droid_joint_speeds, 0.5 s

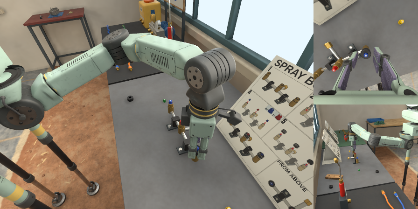R joints -22 104 82 89 76 98 -46, 718 -226 900, 0 0 -100, -41 -91 0, 42. Torso joints 576. Base. Camera 575 -465 1313, 12 73 -68, 97 -23 -8

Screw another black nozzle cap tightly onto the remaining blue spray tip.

[-0.43, 0.14, -0.16, 0.32, -0.21, 0.05, -0.61, 0.65, 0.000, 0.000, 0.000, 0.000]
